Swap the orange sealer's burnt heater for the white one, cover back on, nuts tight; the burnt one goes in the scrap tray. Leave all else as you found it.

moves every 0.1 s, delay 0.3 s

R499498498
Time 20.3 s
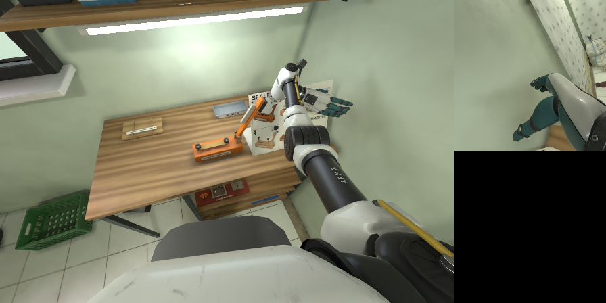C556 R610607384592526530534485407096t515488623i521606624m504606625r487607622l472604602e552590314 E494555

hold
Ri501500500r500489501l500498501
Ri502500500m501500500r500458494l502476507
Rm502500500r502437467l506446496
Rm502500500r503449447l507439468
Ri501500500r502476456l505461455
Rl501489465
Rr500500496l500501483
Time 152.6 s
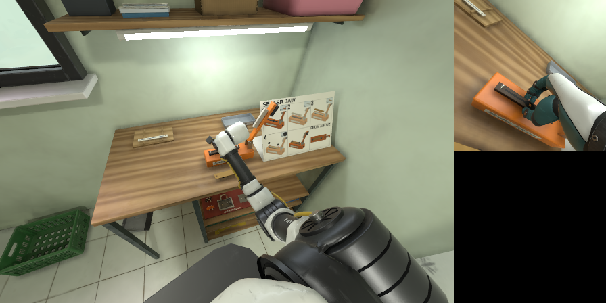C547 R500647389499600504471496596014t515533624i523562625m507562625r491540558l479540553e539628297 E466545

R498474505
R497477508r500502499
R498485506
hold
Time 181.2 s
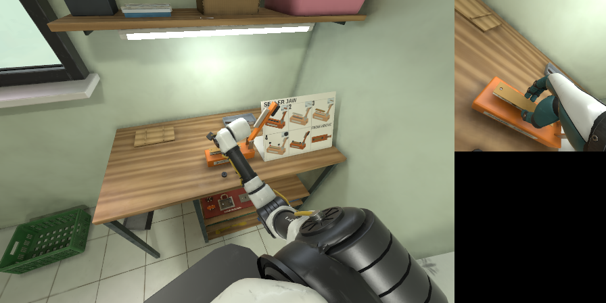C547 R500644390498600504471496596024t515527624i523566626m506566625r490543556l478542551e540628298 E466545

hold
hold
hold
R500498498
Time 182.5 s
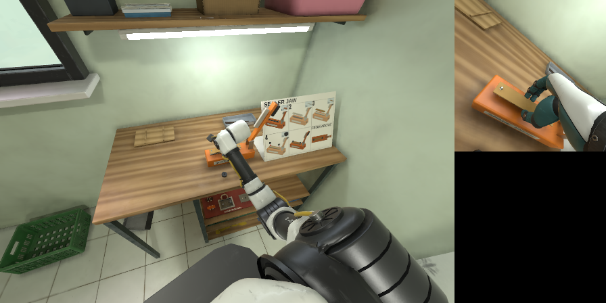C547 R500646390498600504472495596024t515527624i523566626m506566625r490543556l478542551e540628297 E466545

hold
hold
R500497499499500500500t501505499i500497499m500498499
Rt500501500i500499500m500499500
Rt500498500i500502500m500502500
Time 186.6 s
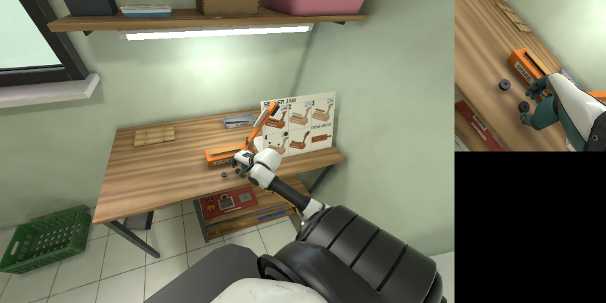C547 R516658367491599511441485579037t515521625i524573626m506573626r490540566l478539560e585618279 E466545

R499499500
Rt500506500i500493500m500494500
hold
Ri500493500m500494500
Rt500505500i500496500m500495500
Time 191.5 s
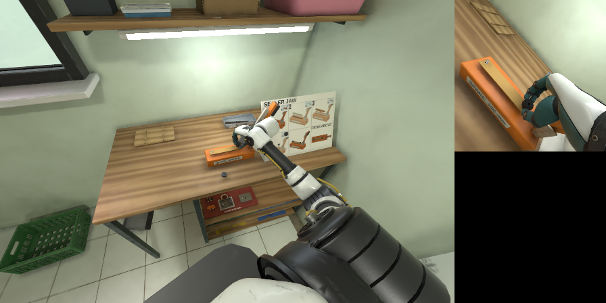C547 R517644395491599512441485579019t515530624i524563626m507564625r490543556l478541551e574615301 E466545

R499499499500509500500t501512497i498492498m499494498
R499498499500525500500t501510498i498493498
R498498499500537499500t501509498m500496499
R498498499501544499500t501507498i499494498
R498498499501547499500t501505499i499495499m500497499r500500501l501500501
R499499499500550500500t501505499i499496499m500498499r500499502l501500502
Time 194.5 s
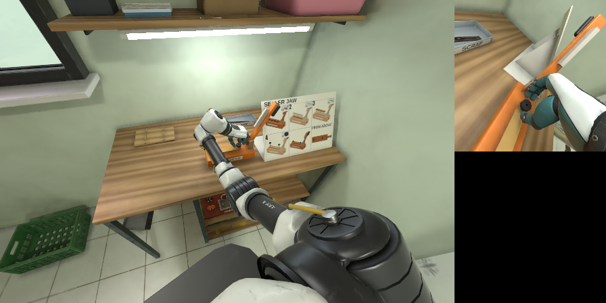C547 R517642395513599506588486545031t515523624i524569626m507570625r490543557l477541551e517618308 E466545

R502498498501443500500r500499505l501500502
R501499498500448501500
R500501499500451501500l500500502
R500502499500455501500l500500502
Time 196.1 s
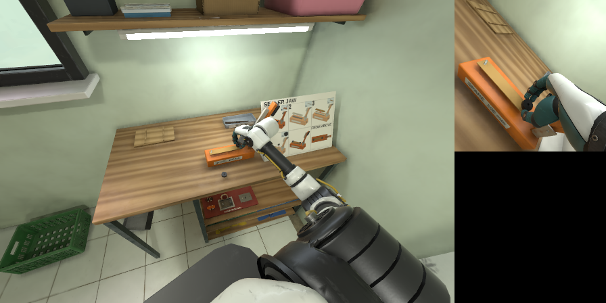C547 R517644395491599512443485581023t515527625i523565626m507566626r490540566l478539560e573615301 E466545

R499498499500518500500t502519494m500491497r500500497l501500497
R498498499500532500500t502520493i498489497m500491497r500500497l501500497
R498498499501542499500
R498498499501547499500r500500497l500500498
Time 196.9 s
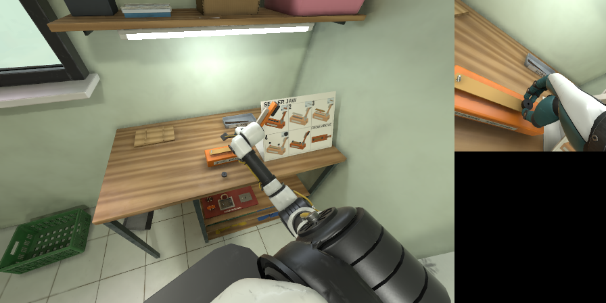C547 R517644395499599515496485599018t515530624i524563625m506564625r491540560l480539554e553627296 E466545

R499499500500558499500t502513496i499493498m500495498
R499498500500552499500r500501499l500501499
R500498500500544499500t502512497i499494498
R500498500499539499500t502511497m500495498r500501499
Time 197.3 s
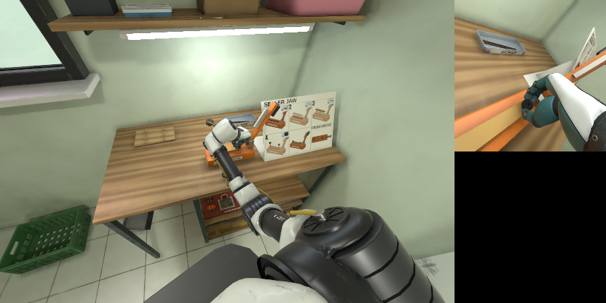C547 R517644395509599511568486572019t515529624i524563625m506564625r490541557l479540552e525625301 E466545

R500498500499534500500t503513497i498493498r500502499l500501500
R500498499500522500500t503515496m499494498
Rt503517495i499492497m499493497
hold
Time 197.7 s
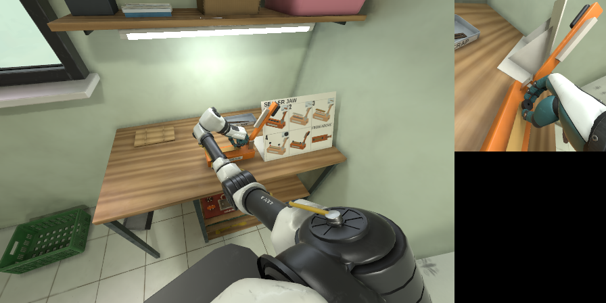C547 R517644395515599502598485516019t514529624i524563625m507564625r490541557l478541551e511610314 E466545

Rt503516495
Rt503517495i498491498
Rt503520494i498490497m500492497
R500498498t503520493i498489497m500491497
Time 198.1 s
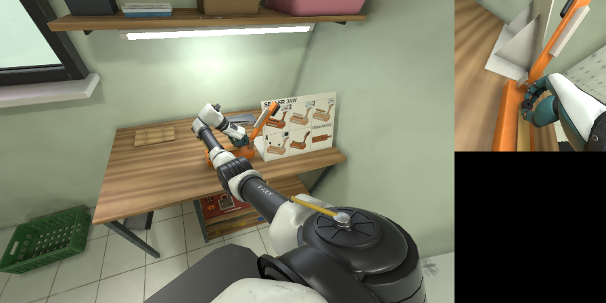C547 R517644395515599499599485497019t515529624i524563625m506564625r490543556l478542551e509603319 E466545

Rt503520494m500492497
Rt502518494i498490497
Rt502517495i498491497m500493497
Rt502515496m500494498
Rt502513496i499493498m500495498
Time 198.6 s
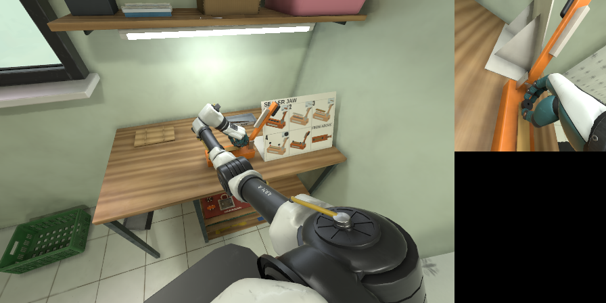C547 R517644395515599500599485497019t515529624i524563625m506564625r490543556l478542551e509604319 E466545

Rt501506498i499496499m500497499
R500497498500499500500t500500499i500501500m500501500
R500496498500490500500t500498500i500502500m500502500
R500495497500476500500t500496500i500504500m500504500
R500494497500466500500t500496500i500506500m500505500r500498502l500499502
R501494497501459500500t500496500r500497504l501498503
R501496498501453500500t500498500r500498506l501498505
R501498497500447500500l500499503
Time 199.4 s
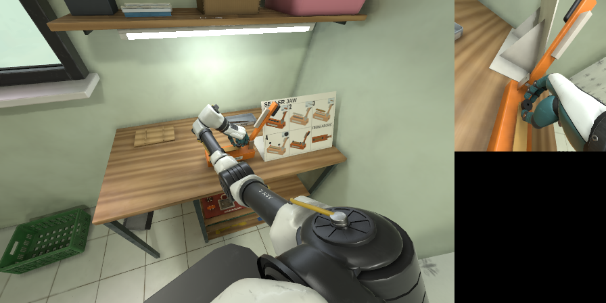C547 R517643395514599501598486512024t515526624i524565625m506566625r490543556l478542551e511609315 E466545

R501497498500442500500r500500503
R502497498501440500500r500500502l500500502
R501498498501442500500r500500502
R501499498501447500500r500500502
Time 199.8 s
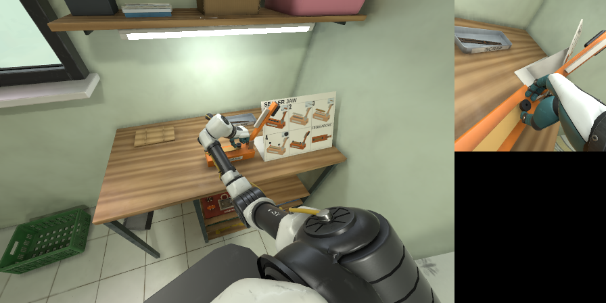C547 R518642395510599510571486569032t515523624i524570626m506570625r490540562l479539556e524624302 E466545

R500500499500451501500r500500502l500500502
R500502499499453501500r500500502
R501502500499456501500
R501501500500470502500l501500501
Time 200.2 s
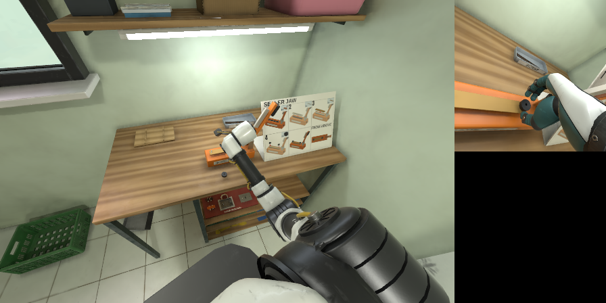C547 R517642395501599515500485599032t515523624i524571626m506570625r490540564l478539557e551627296 E466545

R501499500500486502500
hold
R500498500
Rt500501500i500497500m500498500
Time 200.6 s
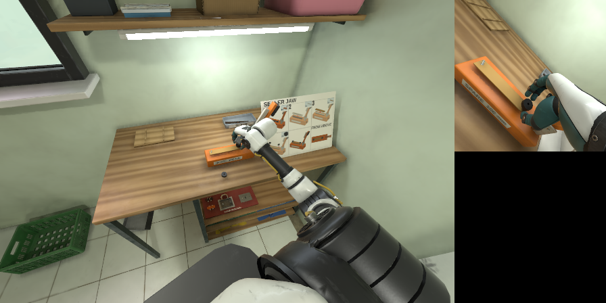C547 R517643394493599513445485582032t515523624i524571626m506570625r490540566l478539559e572616300 E466545

Rt500504500i500494500m500495500
R500499499500501500500
Ri500495500m500495500
R499498499500502500500t500503501m500497500
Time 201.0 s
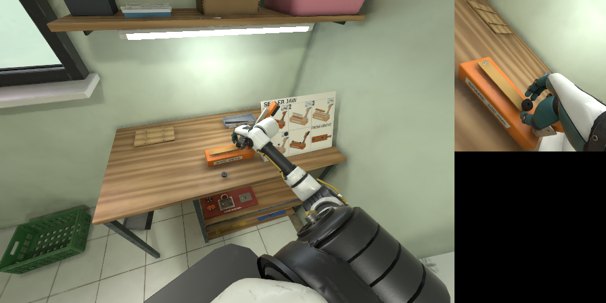C547 R517644394491599512443485581032t515523624i524570626m506570625r490540566l479539560e573615300 E466545

Ri500499500m501500500
R500498499500503500500t500501500i499498499m500499499
R500499498500514499500t500507498i499494498m500495498r500500499l500500499
R499499498500529499500t501515495i498490497m499491497r500500497l500500497
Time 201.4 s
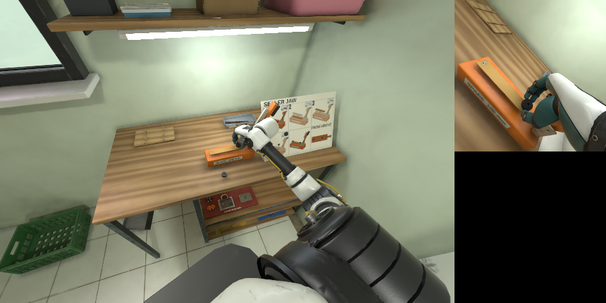C547 R517644395491599512444485582023t515527624i524565626m506565626r490540566l479539560e573616300 E466545

R498499498500541500500t501513496
R498498499500546500500t502514496i498490497m500492497r500500497l501500497
R498498499500549499500t502516495i498489497m500491497r500500497l501501498
R499499499500553499500t502518494i498488496m500490496l501501498
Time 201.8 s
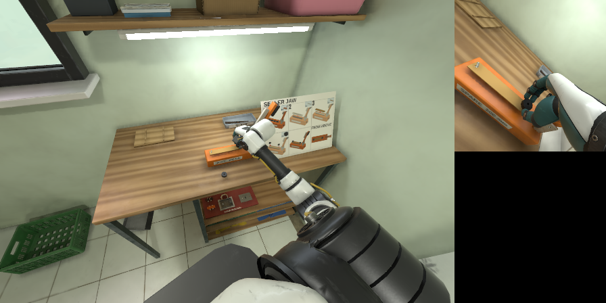C547 R517644395494599513462486591019t515529624i524564625m506564625r490540565l479539558e567620298 E466545

R499499499500559499500r500500497l500500498
R498499500500561499500m500492496l500500498
R498499500500559498500i498489497m500492497r500500497l500500498
R499498500500553499500
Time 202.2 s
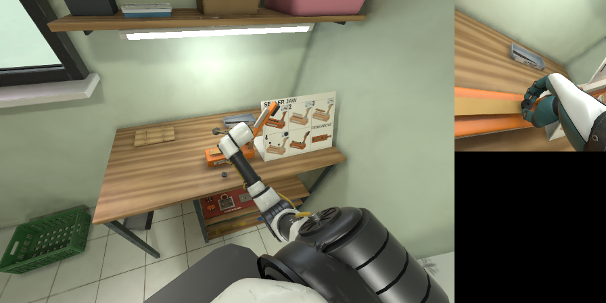C547 R517644395503599514528486595019t515529624i524563625m506563625r490540561l479540555e540629296 E466545

R500498500500546499500r499501498l500501498
R500498500500541499500
R500499499500536500500t503516495i499491497m499493497r500501499
R500498499500523500500t503514496i499492497r500501499l500501499
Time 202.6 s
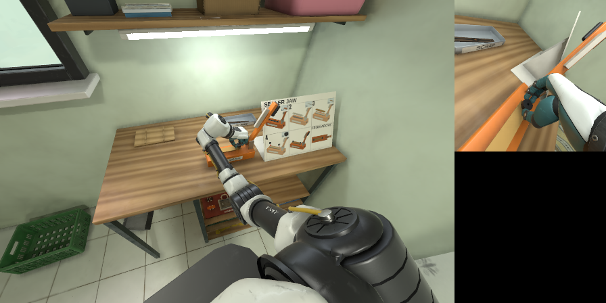C547 R518644395513599507588486544018t515529624i524563625m507563625r491540558l479540553e517619307 E466545

Rt503513497m499494498
Rt502508498i499495499m500497499r500501499
Rt502509498m500496499r500501499
Rt501508498i499495499m500497499
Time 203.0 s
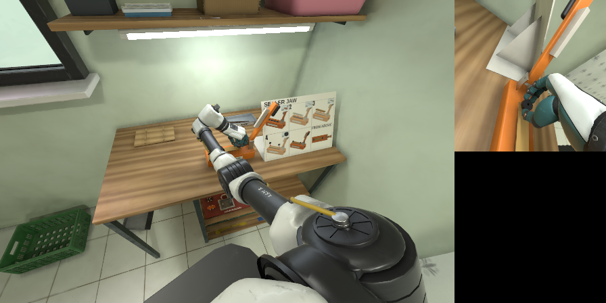C547 R517644395515599500599485498019t515529624i524562625m506563625r490541557l478541551e509604318 E466545

Rt500503499i500498499m500499499
R500498498500497500500t500499500i500501500m500501500r500499501
R500497498500484500500t500497500i500503500m500503500
R500495498500471500500t500495500i500505500m500505500
R500494497500464500500
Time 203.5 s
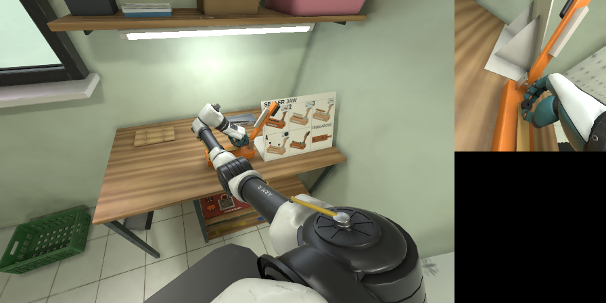C547 R517644395515599500599485497020t515528624i525563626m506563625r490542556l478542551e509604319 E466545

R501494497500458500500t500498500i500504500m500503500r500500502l500499501
R501496497500452500500i499502500m500502500l501497503
R501497497500447500500r500499505l500499504
R501498498501441500500l500499503
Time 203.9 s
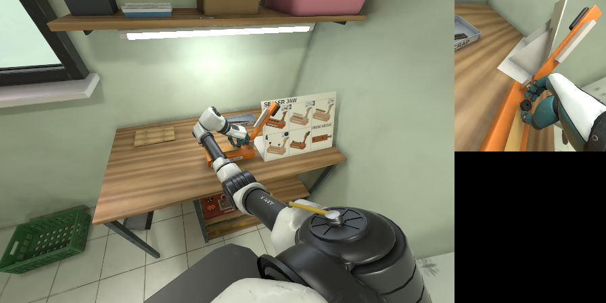C547 R517643395514599504594485530029t515524624i525568626m506568625r490541557l478542551e514615311 E466545

R501498498501440500500l500501504
R501498498501444501500r500500502l501499504
R501499499500447501500r500500502l501499504
R501501499500452501500r500500502
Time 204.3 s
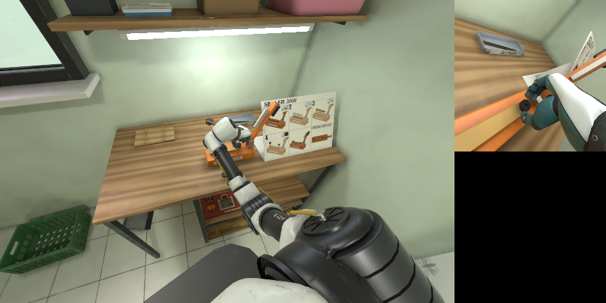C547 R518642395508599512550486585031t515523624i524569626m506570625r490540561l478540555e531627299 E466545

R500502499500455501500r500500502
R500502499499459501500r500500502
R501500500499473501500
hold
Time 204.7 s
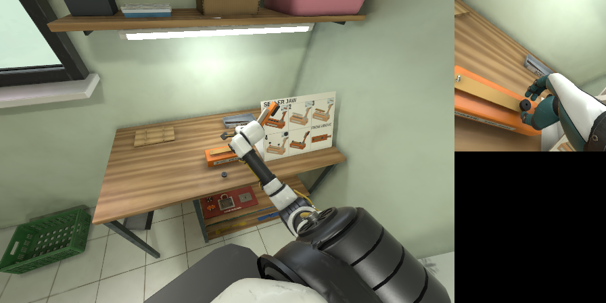C547 R517643395498599515478485596031t515523624i524570626m506570625r490540564l479539559e560624297 E466545

R500499500
hold
hold
hold
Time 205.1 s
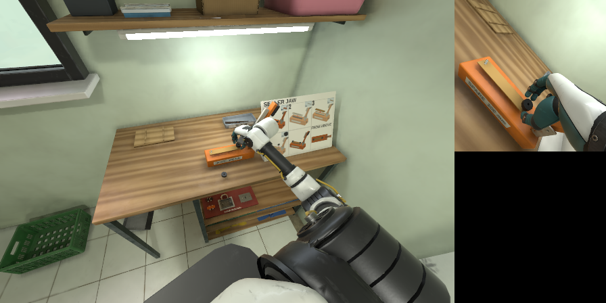C547 R517643394492599512443485581031t515523624i524570626m506570625r491540566l479539559e573615300 E466545

R500499500
R500500500
hold
hold
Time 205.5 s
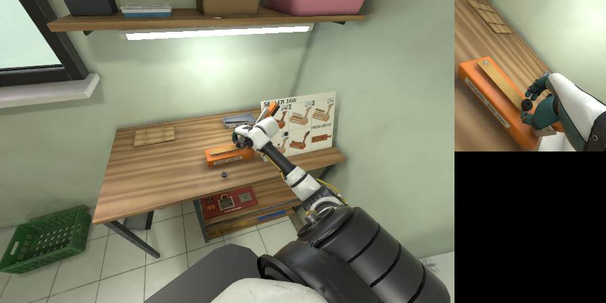C547 R517644395492599512443485581031t515523624i524570626m506570625r491540566l479539559e573615300 E466545

R499498499
hold
Rt500504500i500494500m501496500
hold
R500498499500501500500m500496500
R499498499500502500500t500503500m500496500
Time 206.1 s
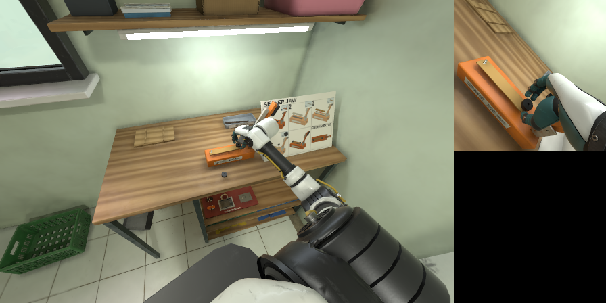C547 R517644395492599512443485581031t515523624i524569626m506570625r491540566l479539559e573616301 E466545

R499498499500502500500t500503500
R499498499501502500500t500499500i500498499m500501500
R499498498501511500500t501507499i499494499m500497499r500500499l500500499
R499498498500526500500t502515496i499491497m499494497r500500497l500500498
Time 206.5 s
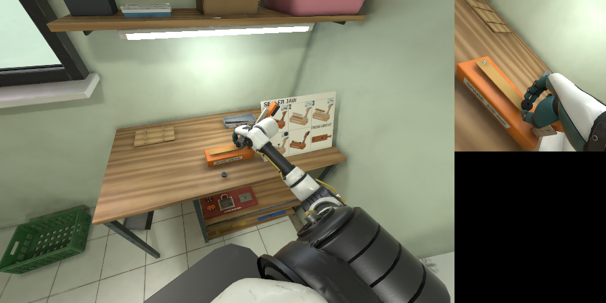C547 R517644395492599512445486582023t515527624i524565626m506565625r491540566l479539559e573616300 E466545

R499498498500538500500t502514496i499492498l501500497
R498498499500545499500t502511497r500500497
R498498500500549499500t502513496i498491497r500500497l501501497
R498498500500553499500t502515496i498490497m500494498
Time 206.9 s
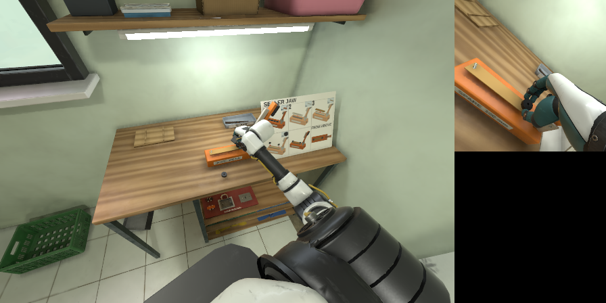C547 R517644395494599514466485593019t515529624i524563625m506564625r491540564l479539558e568620298 E466545

R498499500500557499500t502518495i498490497m500493498r499500497l500500498
R498499500500560499500t502519494i498490497r499500497l500500498
R498498500500559499500l500500498
R499498501500555499500t503518494m500493497r500501498l500501498
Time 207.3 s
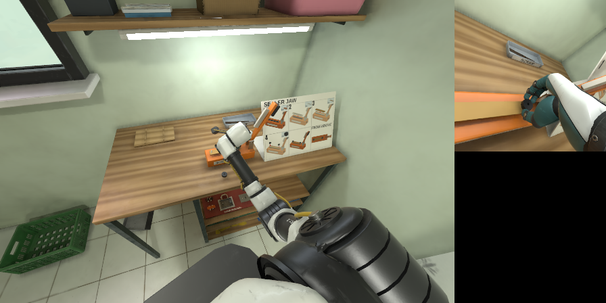C547 R517644395504599513534486593019t515529624i524563625m506563624r491540561l480540555e542629296 E466545

R500498500500548499500
R500498500500541499500t504517495m500493497r500501499l500501499
R500498500499537499500
R500498500499527500500t504516495i498491497r500501499l500501499
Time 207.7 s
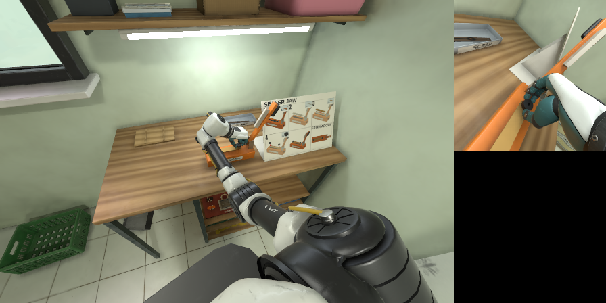C547 R517644395513599506590486540018t513529624i524562625m506563625r490540558l479540552e518620307 E466545

hold
R501498499500503500500
Rt505516495r499502499
Rt504515496m500494498r500501500
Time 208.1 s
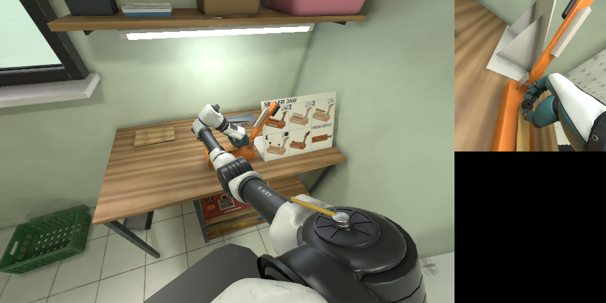C547 R517644395515599499599485497018t513529624i524563625m506563625r490541557l478541551e509604318 E466545

R500498499t502507498i499496499m500497499
R500498499500498500500t499500500i500501500m500501500r500499500
R500497498500488500500t500498500i500503500m500503500r500499500
R500495498500475500500t500496500i500505500m500505500
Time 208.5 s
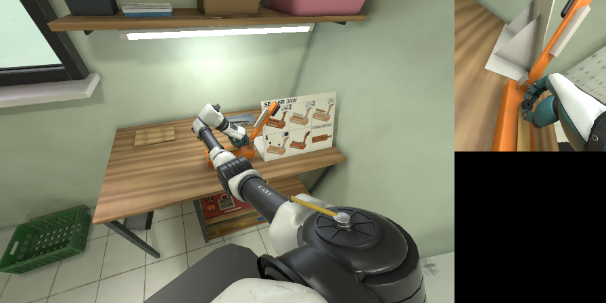C547 R518644395515599499599485497019t514529624i524563625m506563625r490543556l478542551e509603319 E466545

R500494497501467500500
R500494497501462500500
R501496497500455500500i500503500m500501500r500499502l500499501
R501497497500449500500t501499500i500502500m500501500r500499506l501498505
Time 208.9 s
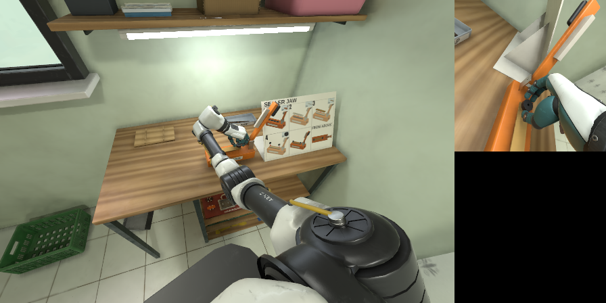C547 R518643395514599502597485519026t514525624i524567625m506567625r490542556l478542551e511609315 E466545

R502498497500444500500l500499504
R502498498501441500500m501501501l500499503
R501498499501442500500t501500501r500500502l500500502
R500499499500446501500r500500502
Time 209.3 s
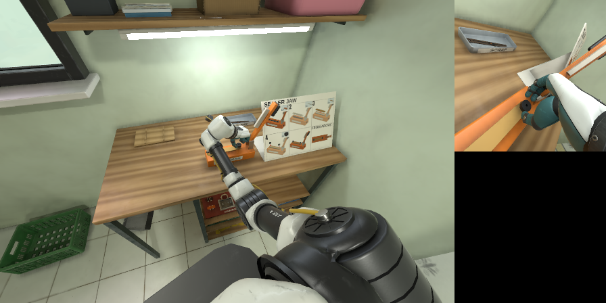C547 R518642395510599511565486574030t514524624i524570625m506569625r490540560l479540554e523624303 E466545

R500500499500450501500r500500502l500500502
R501502499500454501500r500500502
R501502499500456501500r500500502l500500502
R501501499500467501500
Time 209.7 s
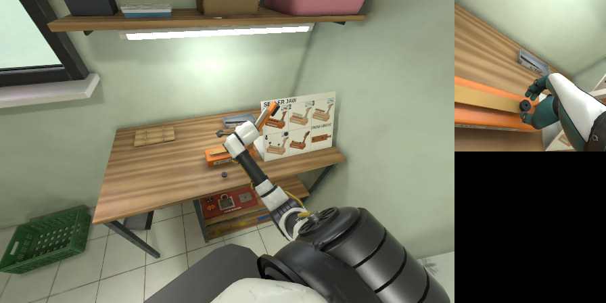C547 R517643395500599515493485599031t515524625i524570625m507570626r490540563l478540557e550627297 E466545

R500499500500484502500
R500499500499496501500
Rl501499501
hold
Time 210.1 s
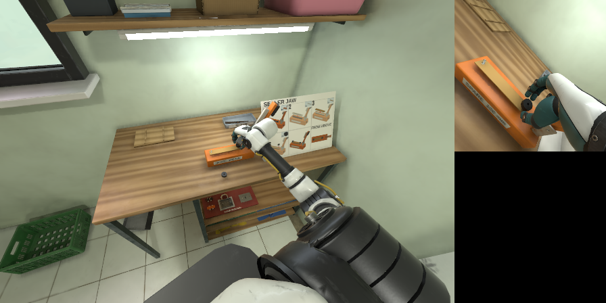C547 R517644395492599513444485581031t515524625i524570625m507570626r490540565l478540559e572617300 E466545

Rt500502500i500499500m500498500
Rt500506500i500495500m500494500
R500499499500501500500
R499499499500502500500i500495500
